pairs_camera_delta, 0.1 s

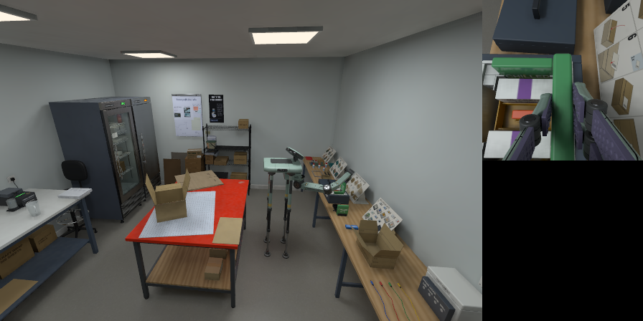R 1328 280 2839, 7 57 82, 99 3 -10, 22. Base. Camera 2255, 0 -94 -33

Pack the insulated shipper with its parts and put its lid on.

position x=+2 y=+6 z=+1 grip=-12 | base forward=+0 left=+0 turn_left=+0.0
